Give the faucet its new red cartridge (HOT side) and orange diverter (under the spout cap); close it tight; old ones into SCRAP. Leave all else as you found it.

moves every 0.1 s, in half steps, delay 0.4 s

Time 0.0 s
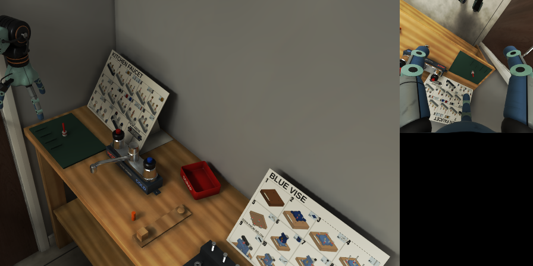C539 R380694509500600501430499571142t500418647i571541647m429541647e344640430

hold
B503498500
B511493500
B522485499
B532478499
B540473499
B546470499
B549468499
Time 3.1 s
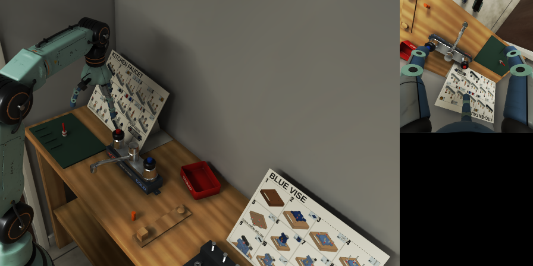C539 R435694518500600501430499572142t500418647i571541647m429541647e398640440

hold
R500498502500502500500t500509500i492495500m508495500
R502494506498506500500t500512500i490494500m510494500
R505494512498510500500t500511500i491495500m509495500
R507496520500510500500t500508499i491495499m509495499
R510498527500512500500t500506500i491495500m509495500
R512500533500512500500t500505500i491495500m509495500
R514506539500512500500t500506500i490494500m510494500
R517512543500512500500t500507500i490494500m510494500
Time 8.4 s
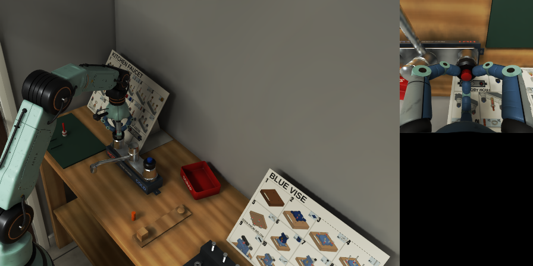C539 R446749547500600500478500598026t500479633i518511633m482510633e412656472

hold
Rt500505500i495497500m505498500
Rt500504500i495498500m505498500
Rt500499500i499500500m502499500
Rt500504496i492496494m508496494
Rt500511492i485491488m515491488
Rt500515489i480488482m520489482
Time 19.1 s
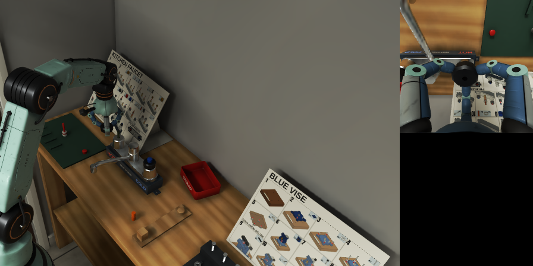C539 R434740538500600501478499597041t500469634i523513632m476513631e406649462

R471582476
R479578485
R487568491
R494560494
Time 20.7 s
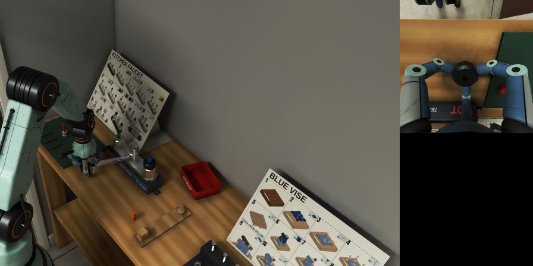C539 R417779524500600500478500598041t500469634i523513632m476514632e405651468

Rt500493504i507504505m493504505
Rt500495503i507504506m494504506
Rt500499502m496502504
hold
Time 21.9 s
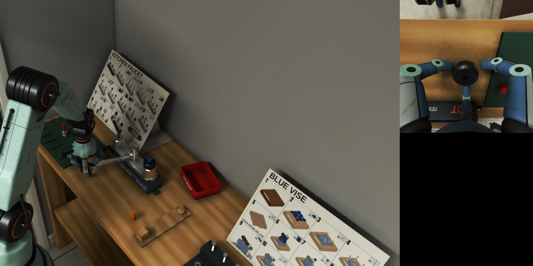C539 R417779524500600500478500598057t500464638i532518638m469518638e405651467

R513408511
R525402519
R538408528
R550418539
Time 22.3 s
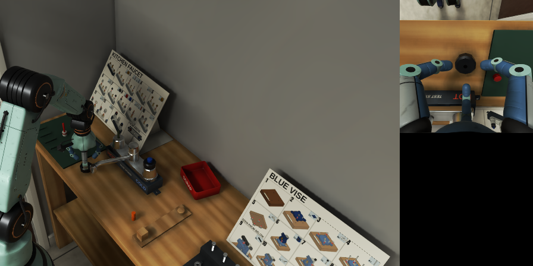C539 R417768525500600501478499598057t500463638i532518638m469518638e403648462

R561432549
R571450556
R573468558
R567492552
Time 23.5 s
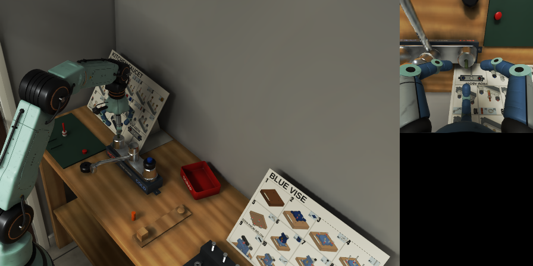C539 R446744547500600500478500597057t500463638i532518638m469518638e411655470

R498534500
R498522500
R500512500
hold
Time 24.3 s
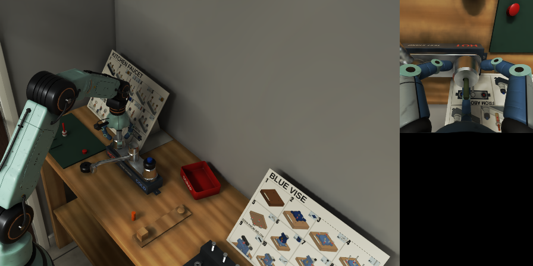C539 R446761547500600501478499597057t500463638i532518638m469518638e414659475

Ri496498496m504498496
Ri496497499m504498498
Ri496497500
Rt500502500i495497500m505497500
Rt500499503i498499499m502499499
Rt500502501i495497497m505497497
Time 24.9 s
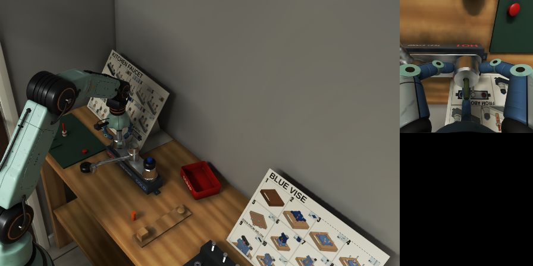C539 R446761547500600501478499597048t500468633i528516633m473516633e414659475

Rt500506499i491496495m509495495
Ri491495495
R500492500t500506498
R500480500
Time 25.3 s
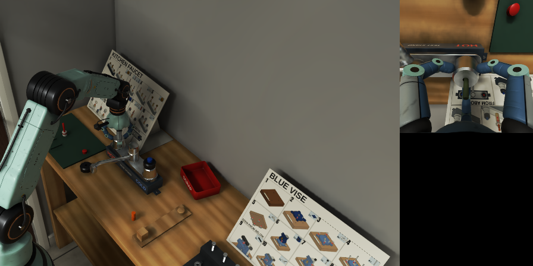C539 R446761547500600501478499597045t500468634i526514633m475515633e414659475

R500460500
R500438500m508495496
R500424500
R500420498
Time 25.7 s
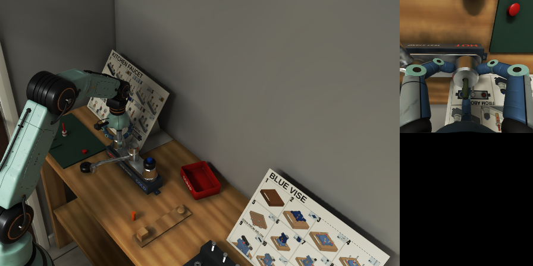C539 R446760547500600500478500597043t500469635i525514632m475514632e414659475

R494428498
R484446499t500506497i493496497
R466462498
R444474495
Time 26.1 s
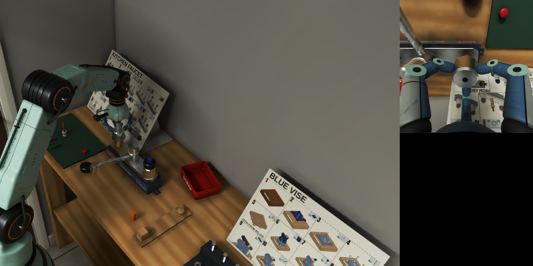C539 R446748547500600501478499597043t500469635i524514632m475514632e412656472

R421484491
R403498488
R399514488
R401528490
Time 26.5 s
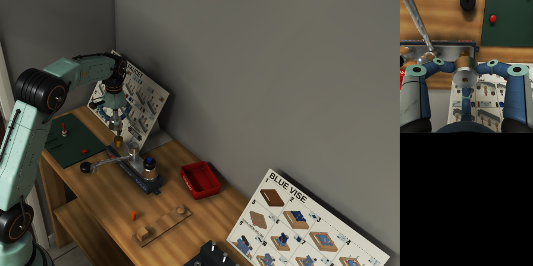C539 R442735546500600501478499597043t500469635i525514632m475514632e409652468

R403542490
R409554489
R419566491
R434574494t500507497m507495497
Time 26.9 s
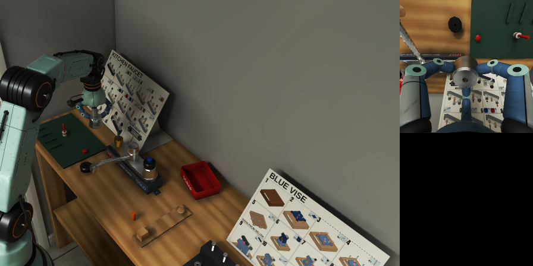C539 R422735544500600501478500597043t500469634i525514632m475514632e402648462

R452578495
R468576496
R482568497
R490562499
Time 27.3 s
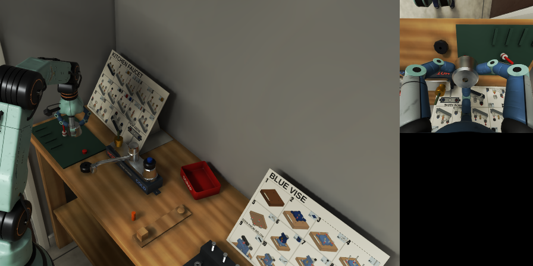C539 R402746542501600500478500597043t500469634i525514632m475514632e398647463

R496552500i494496498
R500542500
R500530500
R500520500
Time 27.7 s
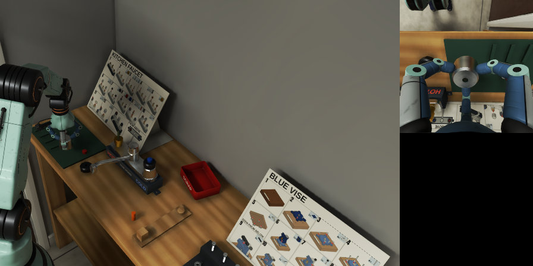C539 R394763541500600500478500598043t500469634i524514632m475514632e396651469

R500512500
hold
hold
Rt500505498i495496498m505496498
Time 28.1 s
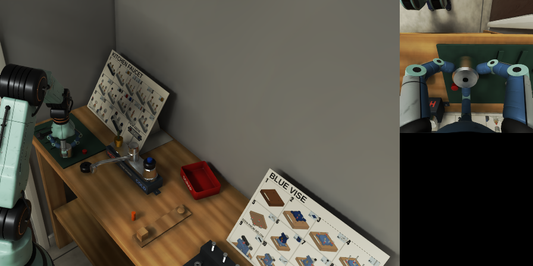C539 R394773541500600500478500597043t500469634i525514633m475514632e396654475

Rt500502499i498499499m502499499
Rt500499500i501501500m499500500
Rt500497500i503502500m497502500
Rt500495503i504502503m496502503
Rt500495503i505503504m495503504
Rt500498502m497502503
Rt500501500i502501501
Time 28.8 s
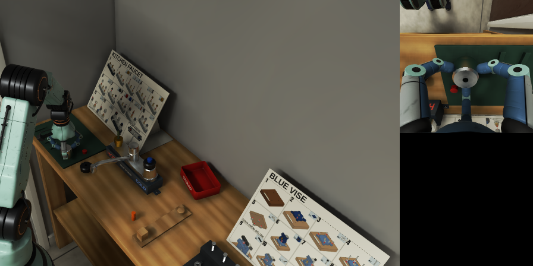C539 R394774541500600500478500597045t500468634i526515633m474515633e396654475

R500498500500502500500
R500492500500508500500
R500482500500514500500
R500466500500524500500
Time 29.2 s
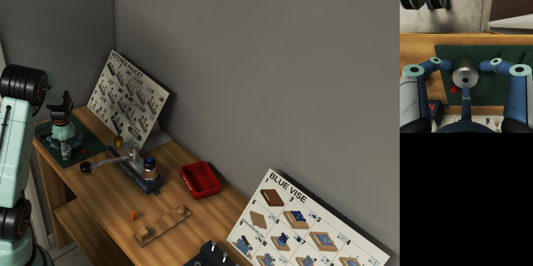C539 R394774541500600500478500597055t500464637i530518636m470517636e396654475

R500450500500532500500
R506430500500534500500
R518414503500534500500
R536408504498534500500
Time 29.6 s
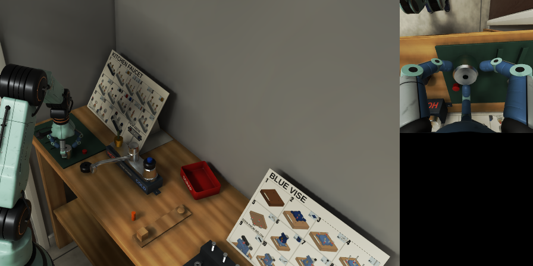C539 R394771541500600500486500599054t500465637i531518636m470517636e396653474

R552412507498534500500
R571424508500534500500
R583438509500534500500
R593452511500534498500
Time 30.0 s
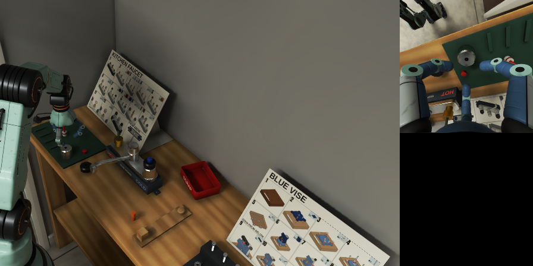C539 R396755541500600501512499599054t500465637i531518636m470517636e396649467

R599466512498534498500
R603480512498534500500
R603492512500534500500
R595506511500534498500
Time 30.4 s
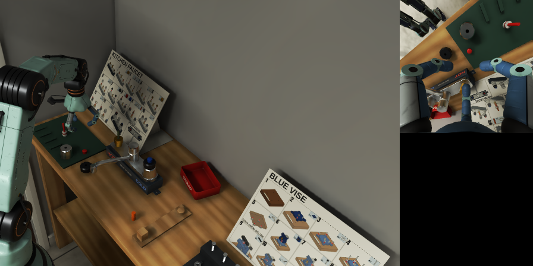C539 R413739543499600501537500593054t500465637i531518636m470517636e399647462

R577520508500532498500
R552530507500534498500
R532538504500534498500
R514548501502534498500
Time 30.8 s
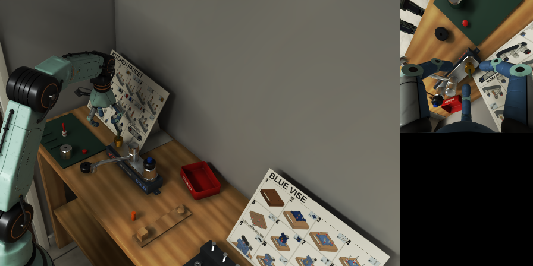C539 R435735545499600500560501580054t500465637i531518636m470517636e406650466

R504558500502534498500
R500562500500534498500
R500560500500534500500
R498552500500534500500
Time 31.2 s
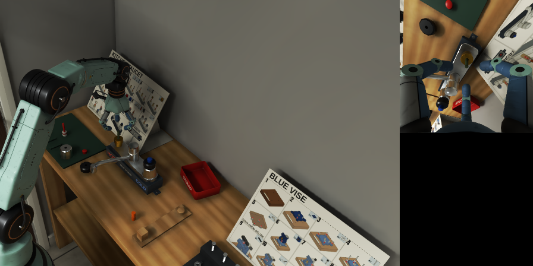C539 R446743547499600500579501562054t500465637i531518636m470517636e411655470

R500540500500532500500
R500526500500526500500
R500516500500518500500
R500508500502510500500
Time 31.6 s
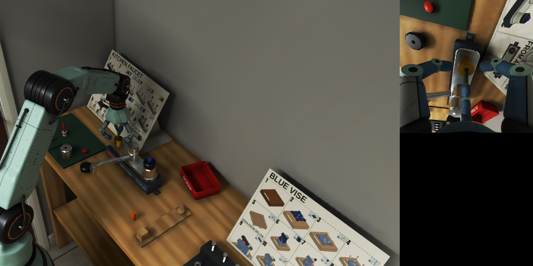C539 R446756547500600500592500539054t500465637i531518636m470517636e413657474

hold
hold
hold
Rt500503497i495497496m504498496
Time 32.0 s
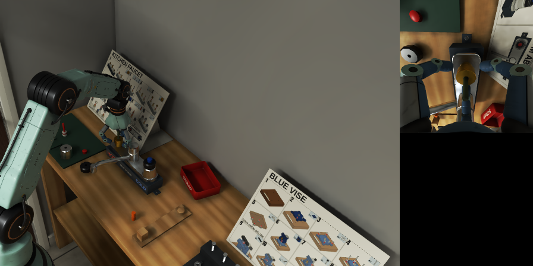C539 R446761547500600500597500523054t500465637i531518636m470517636e414659476

Rt500506496
Rt500505497m504498497
Ri497498499m504498499
Ri496498500m504498500
Ri496498500m504498500
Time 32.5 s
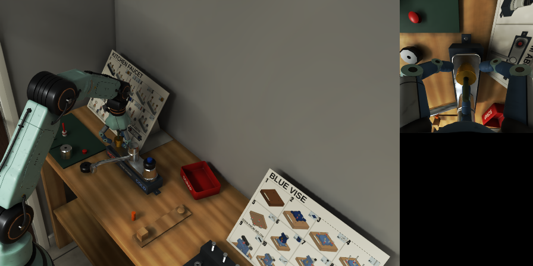C539 R446761547500600500598500522050t500467635i528516634m472516634e414659476

Rt500497501i496498500m504498500
Ri496498500m504497500
Rt500497501i496498500m504497500
Rt500499500i499500500m500499500
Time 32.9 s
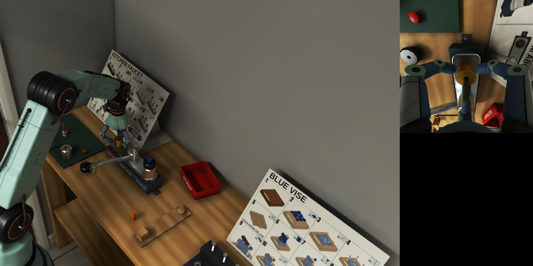C539 R446761547500600501598500522041t500471633i524514632m476514632e414659476

Rt500506497i492496496m507496496
Rt500515492i482490487m518490487
Rt500522487i474485476m526485477
Rt500519489i473484474m527485475
R496498498500498500500
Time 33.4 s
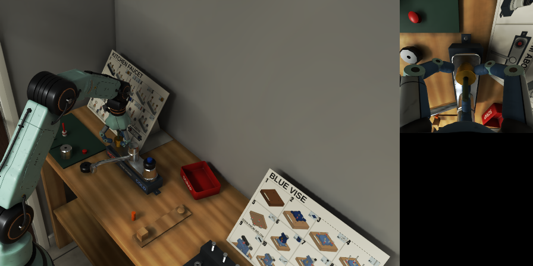C539 R446761547500600501598500522038t500468634i521512633m479512633e414659476

R496498500500490500500
R498498500500482500500
R498498498500478500500
R498498498500476498500
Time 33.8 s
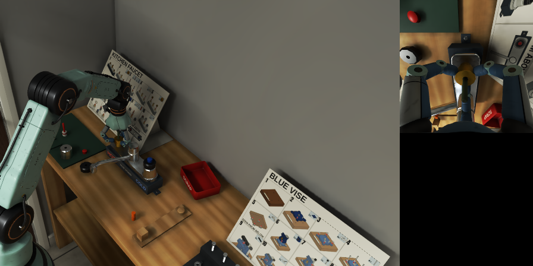C539 R446761547500600500598500522031t500475630i519511632m481511631e414659476

R498498498500474498500
R498498498500472500500
R498498498500472500500
R498498498500472500500
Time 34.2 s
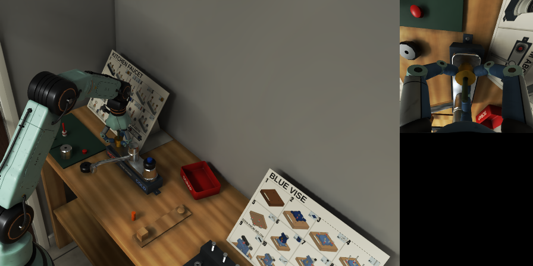C539 R446761547499600500595500533030t500475631i519512632m481511631e414659476

R498498498500470500500
R498498498500468500500
R498498498500464500500
R498498498500462500500
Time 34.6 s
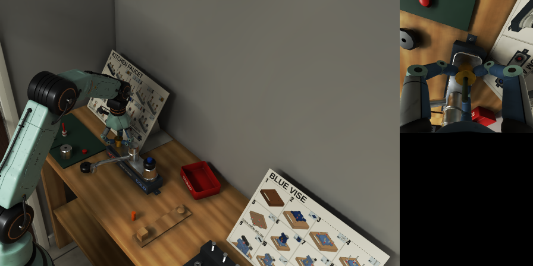C539 R446761547500600500586500550030t500475631i519512632m481511631e414659476

R498498498500456500500
R498498498500450500500
R498498498500440500500
R500498496500428500500
